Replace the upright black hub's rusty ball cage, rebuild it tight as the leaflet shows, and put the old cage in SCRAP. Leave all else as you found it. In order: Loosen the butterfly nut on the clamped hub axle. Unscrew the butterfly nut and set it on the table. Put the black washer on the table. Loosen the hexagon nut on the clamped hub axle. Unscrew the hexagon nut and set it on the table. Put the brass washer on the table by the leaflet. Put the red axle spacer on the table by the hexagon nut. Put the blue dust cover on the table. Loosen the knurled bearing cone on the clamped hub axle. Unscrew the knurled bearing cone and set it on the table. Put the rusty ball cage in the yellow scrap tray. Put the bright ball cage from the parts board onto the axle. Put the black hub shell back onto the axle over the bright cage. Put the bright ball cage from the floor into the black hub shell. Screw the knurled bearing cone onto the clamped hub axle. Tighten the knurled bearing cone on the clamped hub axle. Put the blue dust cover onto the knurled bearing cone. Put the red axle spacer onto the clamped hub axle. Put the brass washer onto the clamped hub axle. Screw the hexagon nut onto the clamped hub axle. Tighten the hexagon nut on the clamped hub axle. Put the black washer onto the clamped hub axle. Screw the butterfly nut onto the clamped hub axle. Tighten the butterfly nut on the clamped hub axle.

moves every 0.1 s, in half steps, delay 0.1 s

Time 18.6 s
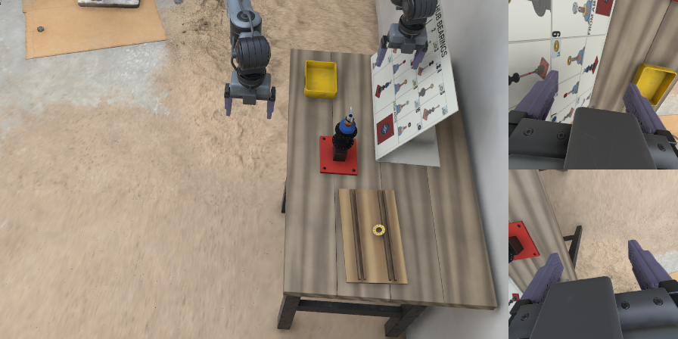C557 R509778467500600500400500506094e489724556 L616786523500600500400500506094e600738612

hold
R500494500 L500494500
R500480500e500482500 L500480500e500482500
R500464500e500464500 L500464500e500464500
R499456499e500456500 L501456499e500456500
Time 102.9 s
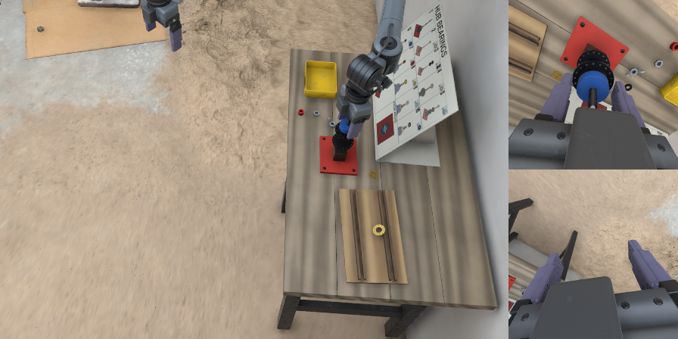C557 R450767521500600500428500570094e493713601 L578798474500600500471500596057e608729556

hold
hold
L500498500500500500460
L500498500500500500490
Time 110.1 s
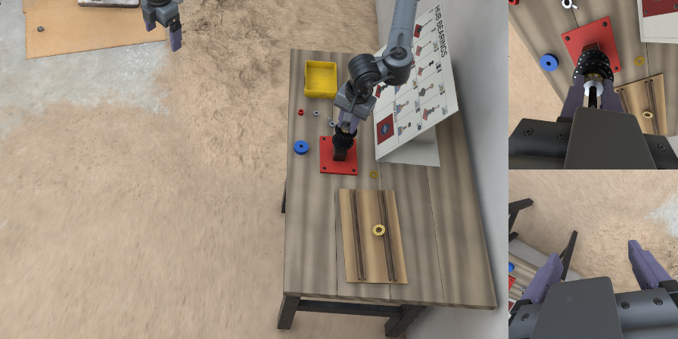C557 R450767521500600500428500570094e493713601 L577797473500600500584500446026e613727546

hold
L500500500500456500500
L500500500500412500500
L501500501500398500500
L500500500500396500500
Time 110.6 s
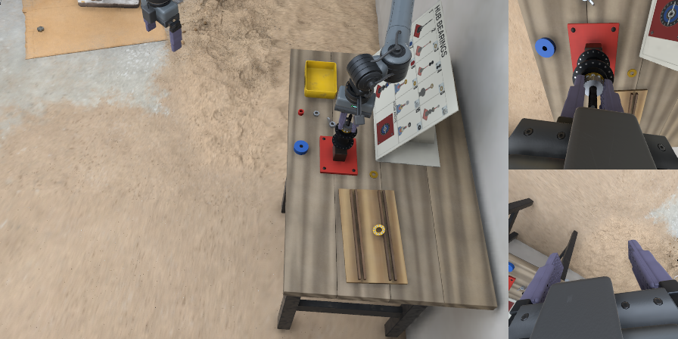C557 R450767521500600500428500570094e493713601 L578797473500600500599500484026e611728549

L499500501500394500500
L499500501500394500500
L499500501500394500500
L499500501500396500500
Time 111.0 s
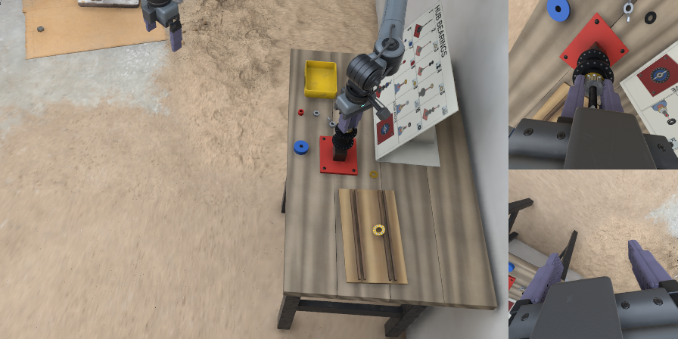C557 R450767521500600500428500570094e493713601 L578797473500600500580500560025e608729554

L499500501500396500500
L497500500500394500500
L497500500500394500500
L497500500500396500500
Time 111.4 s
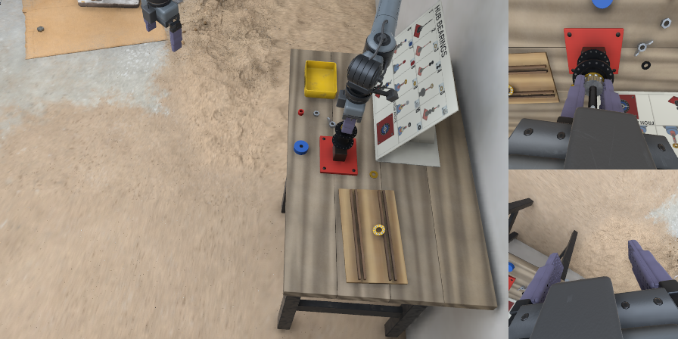C557 R450767522500600500428500570094e493713601 L578797474501600500514500599025e607729558

L497500500499396501500
L497500500499396501500
L499500499500394500500
L497500497500394500500
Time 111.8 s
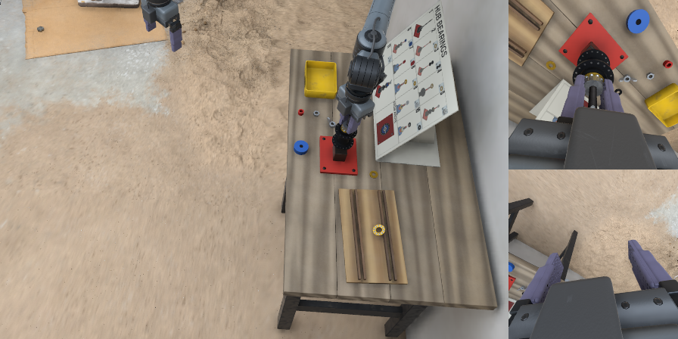C557 R450767521500600500428500570094e493713601 L578797474501600500440500580025e605729559

L497500497499394501500
L497500497499396501500e475498491
L497500497499396501500
L500500497499396501500
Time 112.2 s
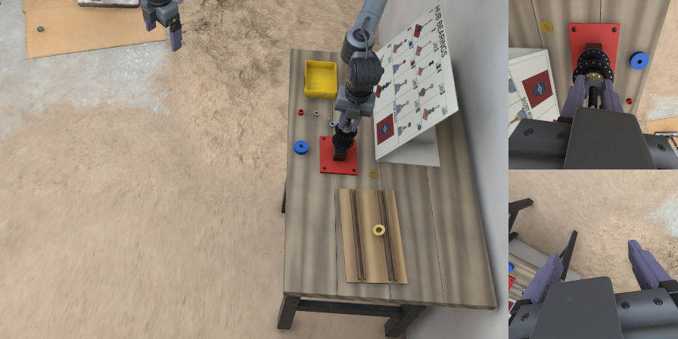C557 R450767522500600500428500570094e493713601 L578797474500600500401500514025e602729558

L500500497500394500500
L500500497500394500500
L500500497499396499500
L500500497499394499500
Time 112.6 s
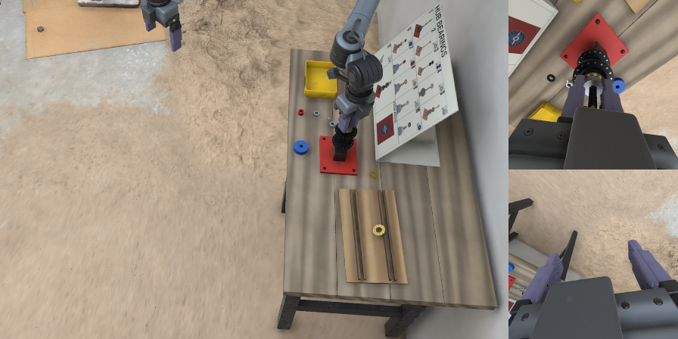C557 R450767521500600500428500570094e493713601 L577797474500600501421500439025e596728555

L500500497500394500500
L501500499500396500500e459492489
L501500499499396499500e480496497
L501500499499396499500e497500500
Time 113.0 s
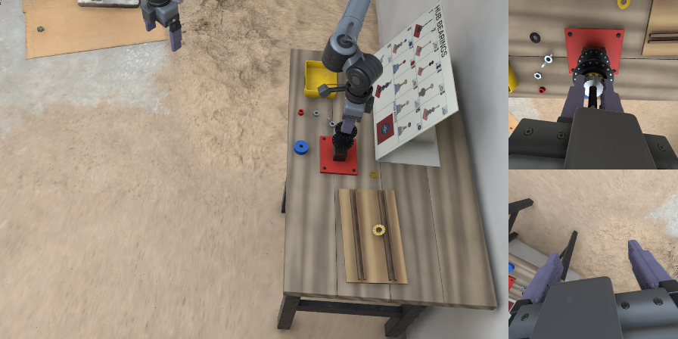C557 R450767521500600500428500570094e493713601 L577797474500600500488500401025e588727551

L501500499500396500500e503502500
L501500499500396500500e504500502
L503500500499396499500e497498500
L501500501500394500500e496498498
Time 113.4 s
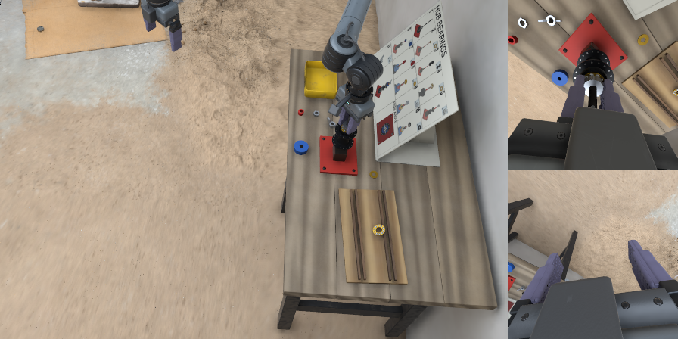C557 R450767521500600500428500570094e493713601 L577797473500600500569500428025e587727551

L501500501500394500500e500500500
L501500501500404500500e503500500
L501500501500440500500
L501500501501478499500
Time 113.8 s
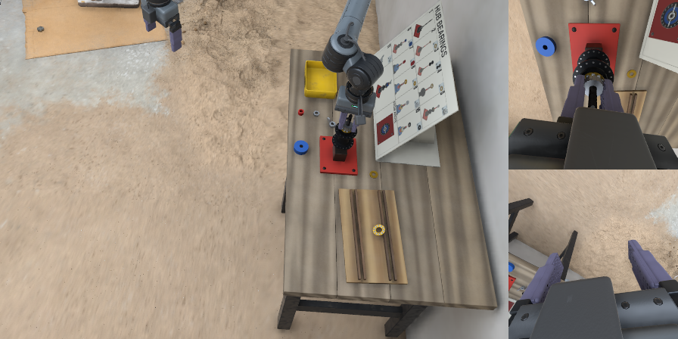C557 R450767521500600500428500570094e493713601 L578797473500600500598500482025e587727551

hold
hold
L499500501500500500510
hold
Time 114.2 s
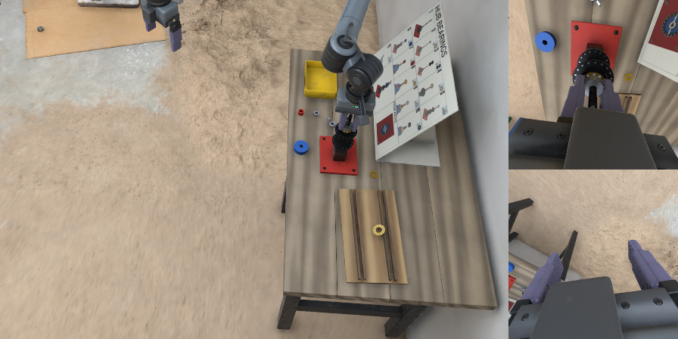C557 R450767521500600500428500570094e493713601 L578797473500600500599500487025e587726551

hold
hold
hold
L501500499
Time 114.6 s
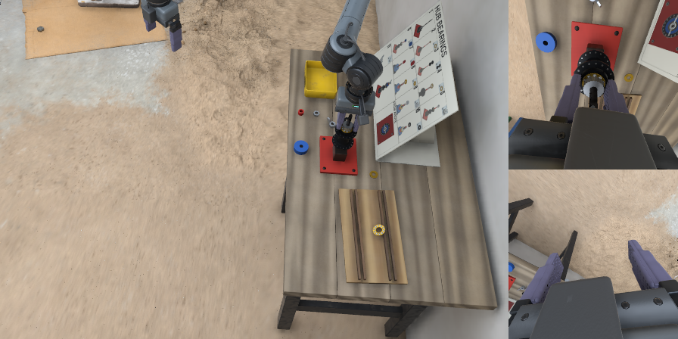C557 R450767522500600500428500570094e493713601 L577797474500600500599500487035e586726551

L501500499500508500500
L500500500500546500500e531506509
L500500500500584500500
L501500501500602500500
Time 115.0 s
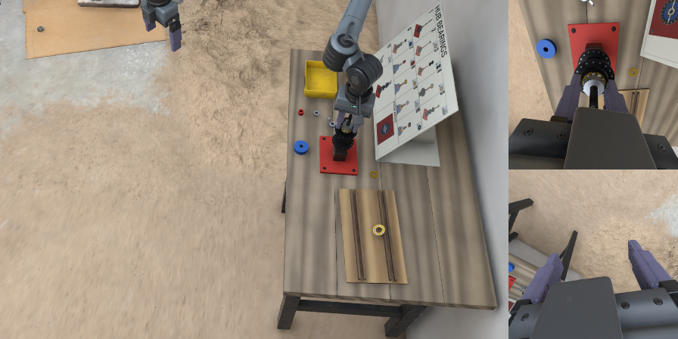C557 R450767521500600500428500570094e493713601 L578797473500600500590500456035e592727552

L500500500500606500500
L500500500500606500500
L500500500499604501500
L500498500500604503500
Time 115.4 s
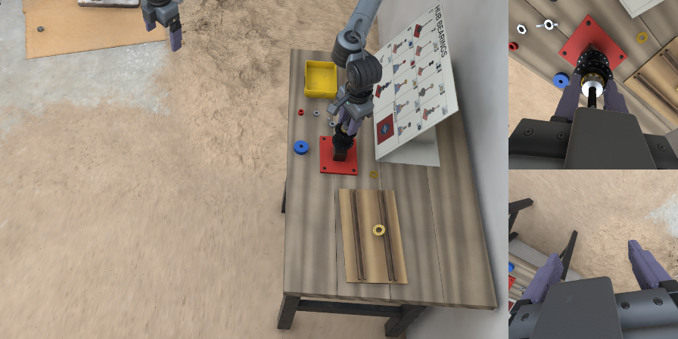C557 R450767521500600500428500570094e493713601 L578797473501600500539500408035e598728555

L499500501501604501500
L500500500500606500500
L500500500499606501500
L500500500500604500500
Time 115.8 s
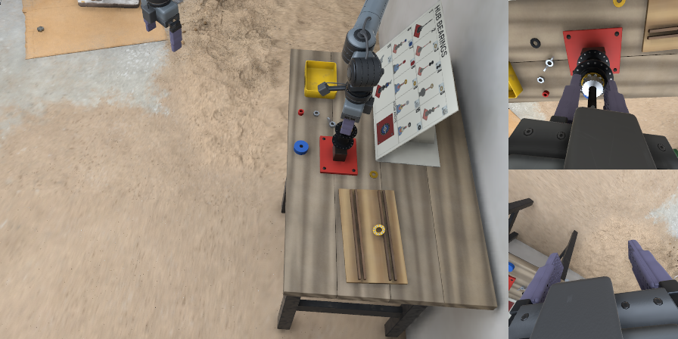C557 R450767521500600500428500570094e493713601 L577797474500600500461500408035e602729558

L500500500500604500500
L500500497500604500500
L500500500501604501500
L500500500501604501500
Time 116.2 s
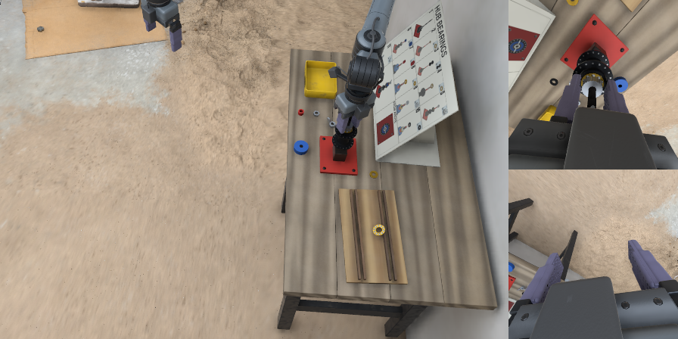C557 R450767521500600500428500570094e493713601 L578797473501600500407501464035e605729559

L500500500500604500500
L500500500500604500500
L500500500500606500500
L500500500501606501500
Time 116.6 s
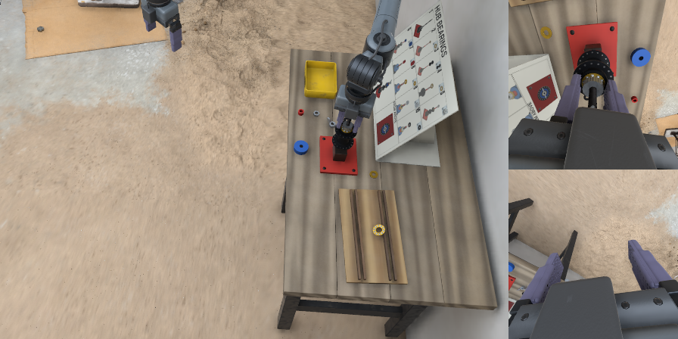C557 R450767521500600500428500570094e493713601 L578797473500600500409500541035e607729558

L500500500501604501500
L499500499500604500500
L499500499500604500500e512498469
L500500500500604500500
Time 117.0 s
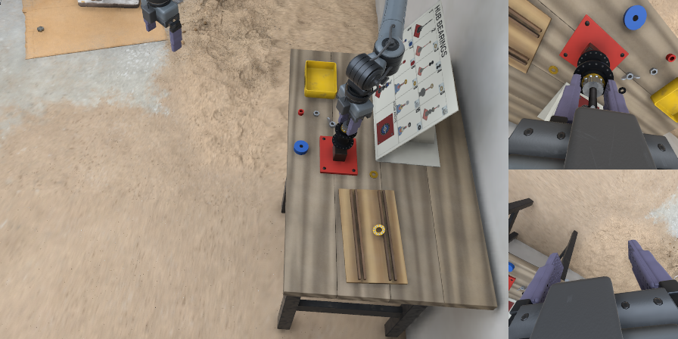C557 R450767522500600500428500570094e493713601 L577797473500600500466500594035e608729554

L500498500500606500500
L500500503501606501500
L500500500501604501500
L500500500500604500500e525490460
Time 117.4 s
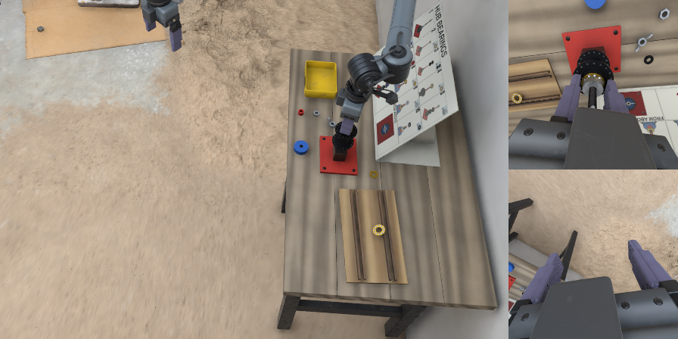C557 R450767521500600500428500570094e493713601 L577797474500600500545500589035e612728547

L501500499500604500500e515494478
L500502500500604500500e500498494
L497502503500604500500e496500501
L499500501500604500500e496500501
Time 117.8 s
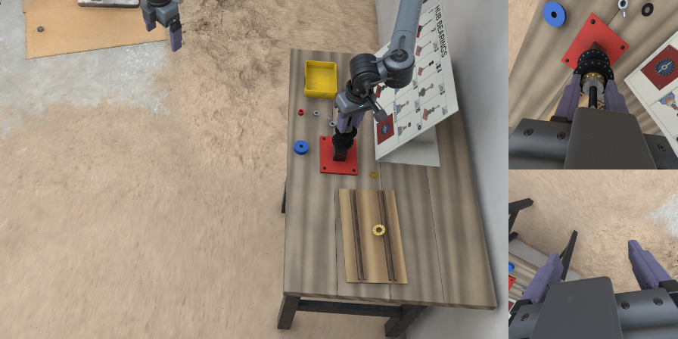C557 R450767521500600500428500570094e493713601 L577797473500600500595500531035e616726542

L500500500500606500500e500498497
L500500500500606500500e503498494
L503500500500598500500e503498497
L500500500500562500500
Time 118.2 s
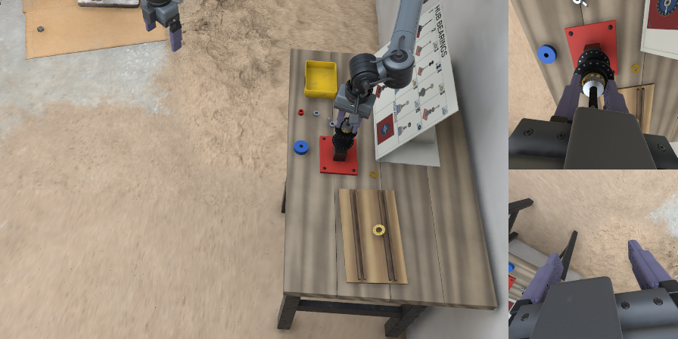C557 R450767521500600500428500570094e493713601 L577797473500600500589500454035e616726541

L500500500
hold
L500500500500500500465
L500500500
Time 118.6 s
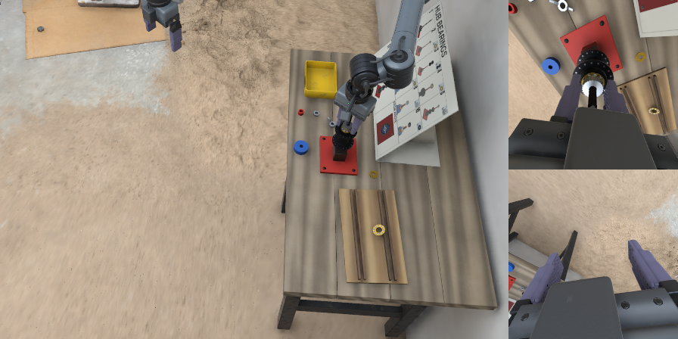C557 R450767521500600500428500570094e493713601 L578797473500600500579500439035e616726541

hold
hold
hold
hold
L500500500500492500500
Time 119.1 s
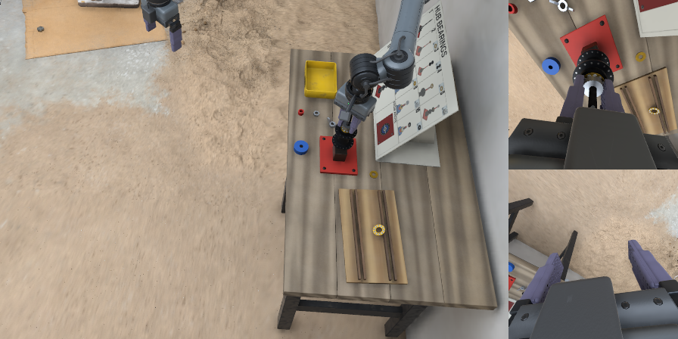C557 R450767521500600500428500570094e493713601 L577797473500600500579500438027e616726541

L500500500500454500500e478508526
L500500500500416500500
L500500500500398500500
L500500500500394500500
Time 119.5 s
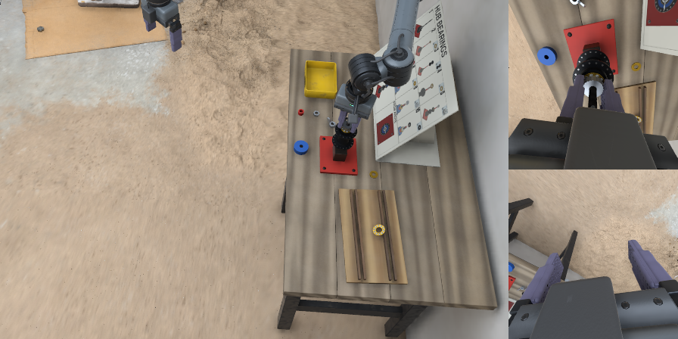C557 R450767522500600500428500570094e493713601 L578797473500600500594500467027e613727545

L500500500500394500500
L500500500500394500500
L500500500500394500500
L500500500500394500500
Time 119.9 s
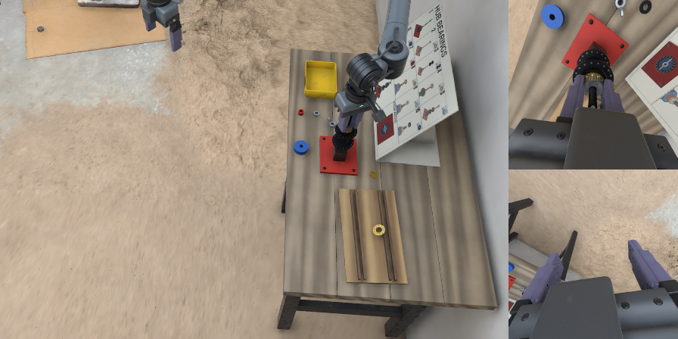C557 R450767522500600500428500570094e493713601 L578797473500600500589500545027e609728552

L500500500500394500500
L499500499501394501500
L499500499500396500500
L499500499500396500500
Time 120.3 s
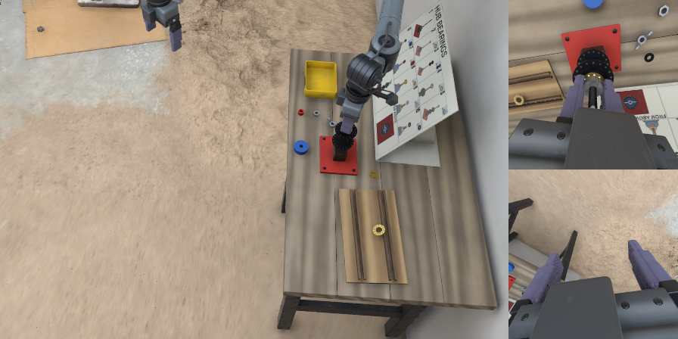C557 R450767522500600500428500570094e493713601 L578797474500600500519500598027e607729557

L499500499499396501500
L499500499499396501500
L499500499500394500500
L499500499500394500500
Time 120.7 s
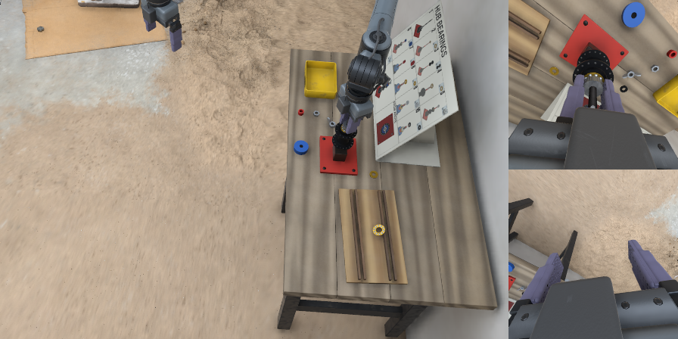C557 R450767522500600500428500570094e493713601 L578797474500600500452500588027e605729559

L499500499499396501500
L499500499500396500500
L499500499500396500500
L499500499500396500500
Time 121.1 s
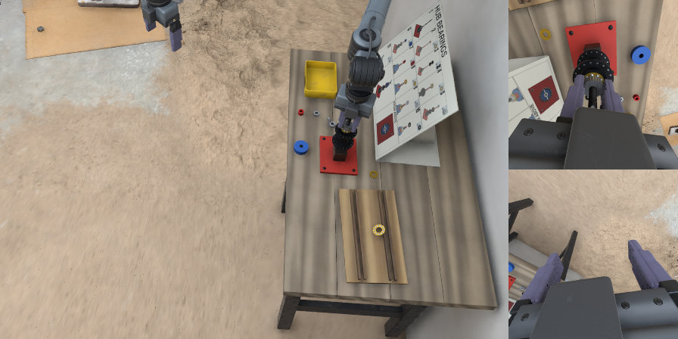C557 R450767522500600500428500570094e493713601 L578797474500600500401500517027e603729558

L500500497500396500500e476498487
L500500497500396500500
L500500497500396500500
L500500497499394499500
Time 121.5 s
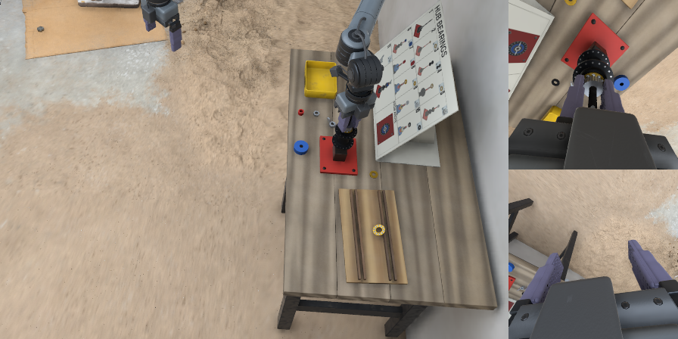C557 R450767522500600500428500570094e493713601 L578797474500600500414500449027e599728556

L500500497499394499500
L500500497500396500500
L501500499500396500500
L500500500500396500500e471496492
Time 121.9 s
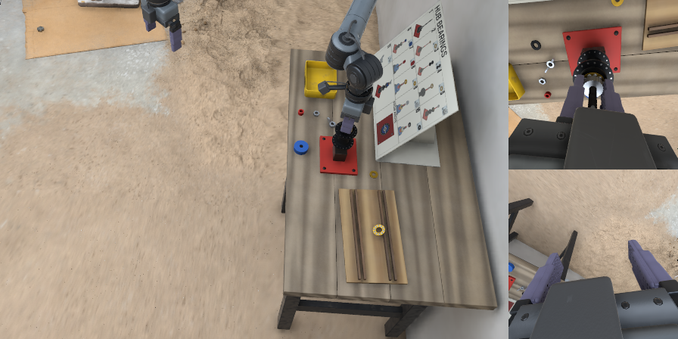C557 R450767522500600500428500570094e493713601 L577797474500600500477500403027e592727552

L500500500500396500500e493500501
L500500500500396500500e500500503
L500500500500394500500e501500501
L500500500500394500500e500502500
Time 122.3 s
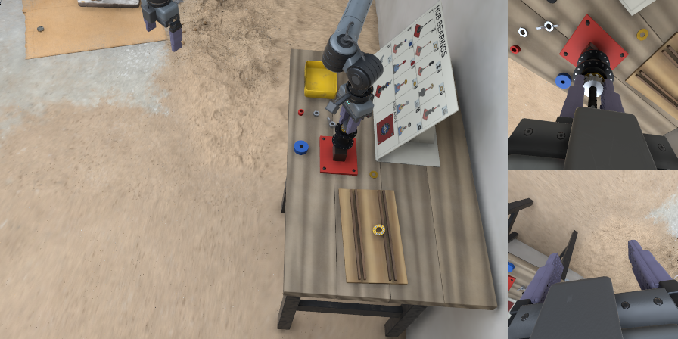C557 R450767521500600500428500570094e493713601 L577797474500600500553500415027e589727551

L500500500499394499500e496500498
L500500500499402499500e497498500
L500500500500440500500
L500500500500480500500
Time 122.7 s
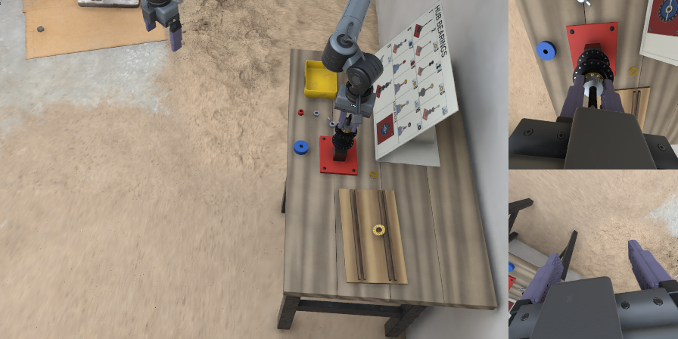C557 R450767521500600500428500570094e493713601 L578797473500600500597500477027e588727551

L500500500500496500500
hold
L500500500500500500510
L500500500500500500509
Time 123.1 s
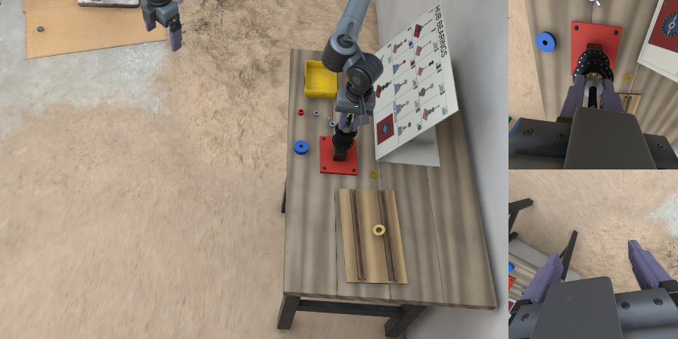C557 R450767521500600500428500570094e493713601 L578797473500600500599500487027e587726551

hold
hold
hold
hold
L500500500500508500500
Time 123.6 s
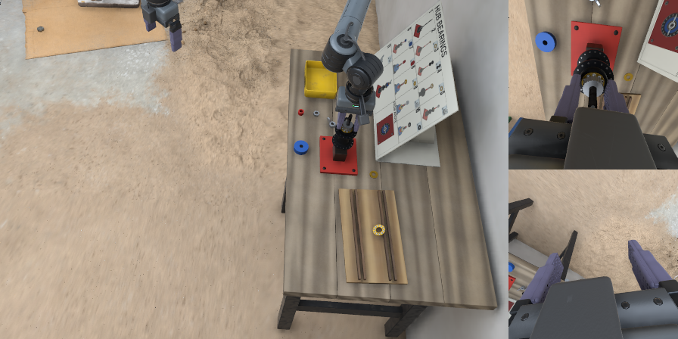C557 R450767521500600500428500570094e493713601 L578797473500600500599500487036e587726551

L500500500500546500500
L500500500500586500500
L501500499500604500500
L500500500500606500500
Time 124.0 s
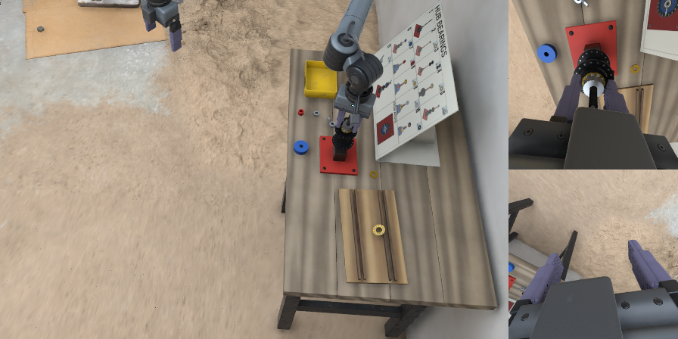C557 R450767521500600500428500570094e493713601 L578797473500600500584500446036e594728553

L500500500500606500500
L501500501500606500500
L500498500500606503500
L500500500500606503500
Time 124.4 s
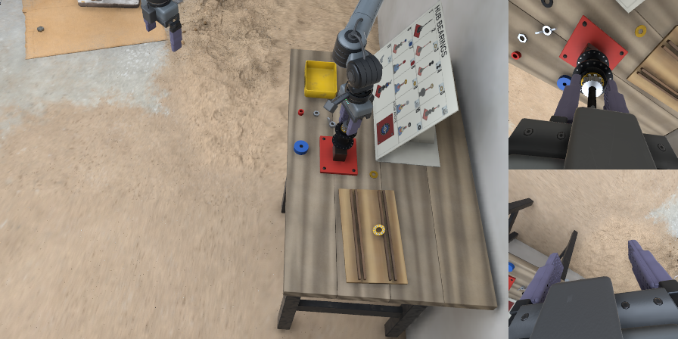C557 R450767521500600500428500570094e493713601 L578797473501600500528500404036e599728555

L500500500500606500500
L500500500500606500500
L499500499500606500500
L500500500500606500500
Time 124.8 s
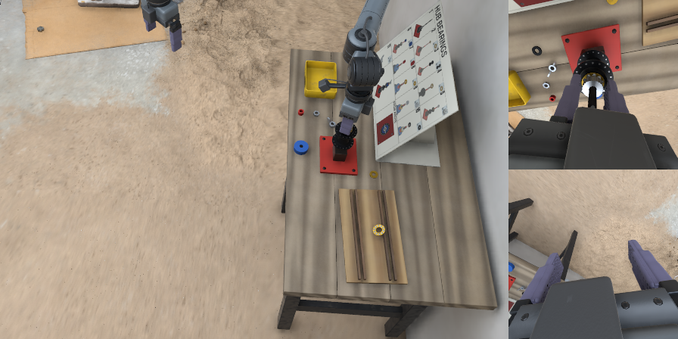C557 R450767521500600500428500570094e493713601 L578796473501600500450500414036e603729558

L500500500501606501500
L500500500501606501500
L500500500499606501500
L500500500499606501500
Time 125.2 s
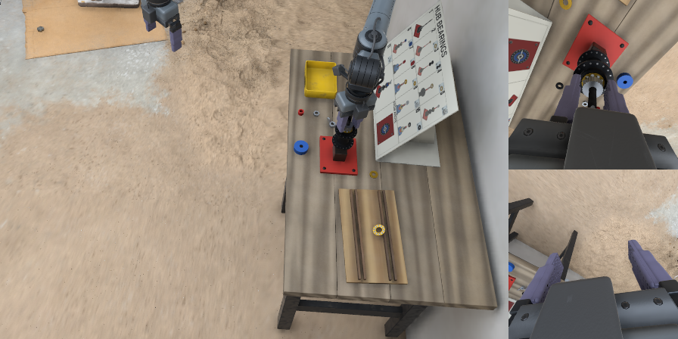C557 R450767521500600500428500570094e493713601 L577796473500600500401500487036e606729559

L500500500500606500500
L499500499500606500500
L500500500500606500500
L500500500501606499500e506500475
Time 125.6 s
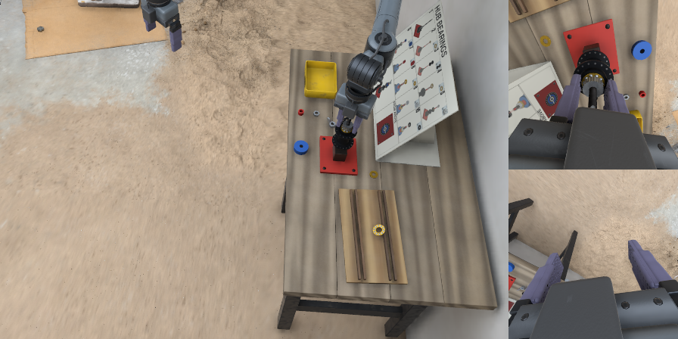C557 R450767521500600500428500570094e493713601 L578796473500600499417500555036e607729557

L500500500501606499500
L499498499501606501500
L499500501501606501500
L500500500500606500500
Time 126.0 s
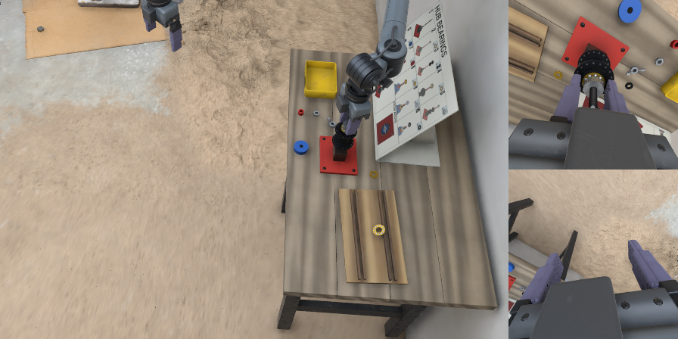C557 R450767521500600500428500570094e493713601 L578796473500600500482500598036e609729552

L500500500500606500500e525492457
L500500500500604500500
L500500500501606501500e515494472
L501502501503606500500e499500493
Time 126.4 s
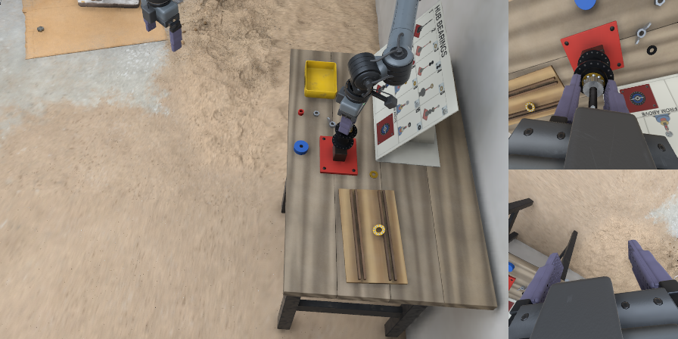C557 R450767521500600500428500570094e493713601 L577796473500600499559501581036e614727544

L499502501501606499500e496500501
L500500500500598500500e499500501
L500500500500562500500
L500500500
